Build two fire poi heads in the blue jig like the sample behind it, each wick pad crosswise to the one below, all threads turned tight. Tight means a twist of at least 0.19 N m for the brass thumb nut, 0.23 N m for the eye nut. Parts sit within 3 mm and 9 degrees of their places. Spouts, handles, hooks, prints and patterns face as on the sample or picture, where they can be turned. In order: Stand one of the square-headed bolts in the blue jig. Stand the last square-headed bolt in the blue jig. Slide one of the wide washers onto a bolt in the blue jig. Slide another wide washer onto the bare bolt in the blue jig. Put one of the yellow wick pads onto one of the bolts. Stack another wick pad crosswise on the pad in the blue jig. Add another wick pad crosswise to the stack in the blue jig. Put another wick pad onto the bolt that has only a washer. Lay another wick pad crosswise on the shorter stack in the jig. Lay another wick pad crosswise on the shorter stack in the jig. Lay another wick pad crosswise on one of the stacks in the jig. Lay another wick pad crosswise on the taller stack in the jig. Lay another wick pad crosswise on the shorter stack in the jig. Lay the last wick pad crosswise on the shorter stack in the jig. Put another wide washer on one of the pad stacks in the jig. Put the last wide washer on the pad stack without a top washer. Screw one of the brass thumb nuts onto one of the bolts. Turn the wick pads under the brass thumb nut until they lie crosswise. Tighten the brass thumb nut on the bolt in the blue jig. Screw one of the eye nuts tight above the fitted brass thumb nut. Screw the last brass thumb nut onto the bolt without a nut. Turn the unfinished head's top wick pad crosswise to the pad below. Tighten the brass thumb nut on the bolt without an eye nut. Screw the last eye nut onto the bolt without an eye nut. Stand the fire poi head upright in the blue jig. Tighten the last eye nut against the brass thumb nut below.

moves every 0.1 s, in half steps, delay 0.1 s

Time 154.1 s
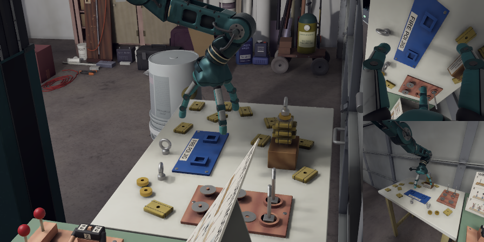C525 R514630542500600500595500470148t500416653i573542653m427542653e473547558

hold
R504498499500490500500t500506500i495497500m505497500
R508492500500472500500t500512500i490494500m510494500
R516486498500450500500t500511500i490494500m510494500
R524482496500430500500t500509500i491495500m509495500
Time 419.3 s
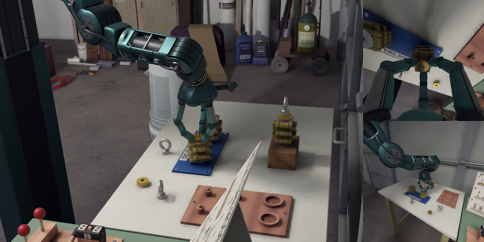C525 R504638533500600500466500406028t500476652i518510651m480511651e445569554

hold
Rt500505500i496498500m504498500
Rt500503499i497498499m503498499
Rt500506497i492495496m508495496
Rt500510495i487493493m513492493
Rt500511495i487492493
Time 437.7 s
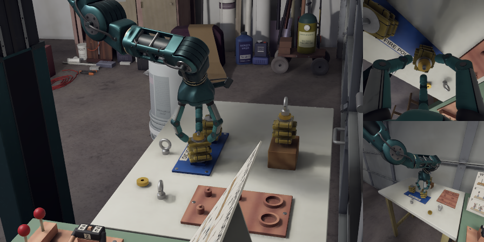C525 R503638533501600501490501400060t500462652i534520652m467519652e448567553

Rt500498500
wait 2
R499500498
R501498497
hold
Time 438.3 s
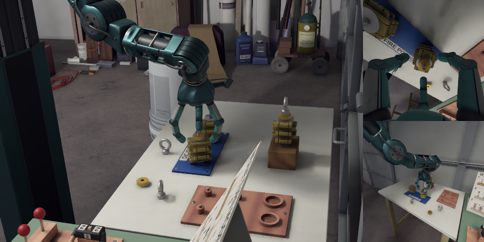C525 R503638533500600501490501400071t500457652i538522652m462522652e448567553

hold
R500500500498502501500
hold
R500500500500504500500
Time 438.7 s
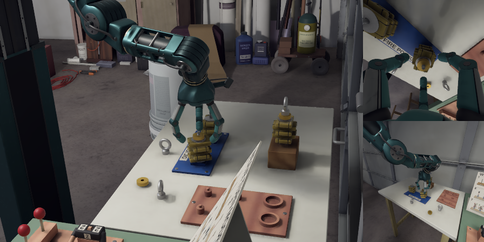C525 R503638533500600500490500401071t500457652i538522652m462522652e448567553

R498500501500504500500
R498500501500504500500
R500500500500504500500
hold
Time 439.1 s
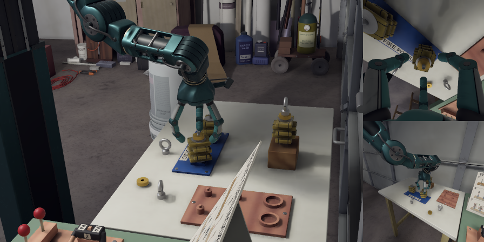C525 R503638533500600500487500401071t500457652i538522652m462522652e448567553

hold
hold
R500504500
R500518500e500518500
R500534500e498538501
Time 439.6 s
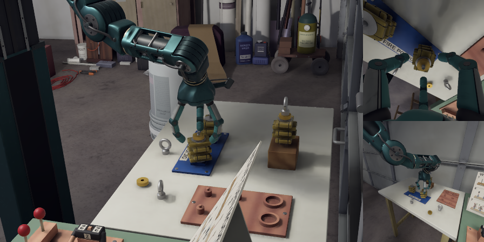C525 R503638533500600500486500401071t500457652i538522652m462522652e448567553

R498544501e498548501
R500540500e498544501
R500530500e500532500
hold
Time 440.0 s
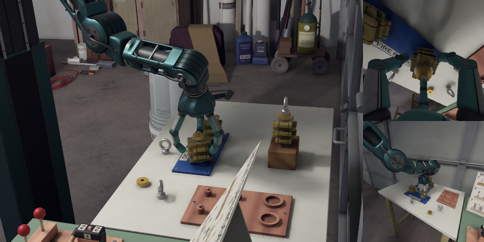C525 R503646533500600500486500401071t500457652i538522652m462522652e448576553

hold
hold
hold
Rt500501500
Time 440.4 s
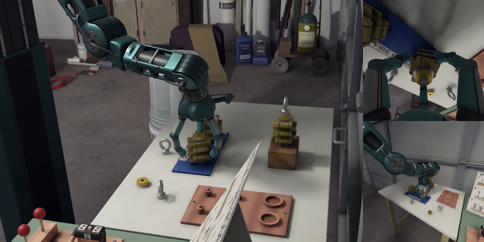C525 R503648533500600500486500401071t500457652i538522652m462522652e448577553

Rt500505500i496498500m504498500
hold
Rt500505500i496498500m504498500
Rt500505500i496498500m504498500
Rt500505500i500500501m504498500
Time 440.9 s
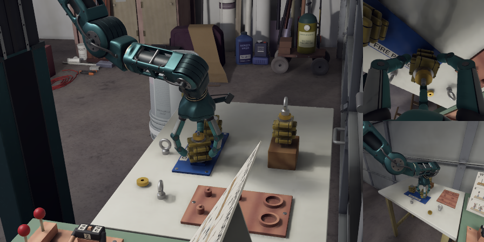C525 R503648533500600500486500401063t500461653i536521652m465520652e448577553

Rt500505500i501500500m504498500
R500500500t500499500m504498500
Rm504498500
Rt500507498i491495498m507496498
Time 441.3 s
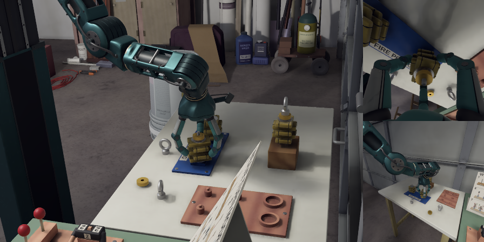C525 R503648533500600500486500401059t500465653i536521653m469518652e448577553

Rt500517495i481489494m517490494
Rt500524492i472484489m526485488
Rt500522492i472484489m527484487
hold
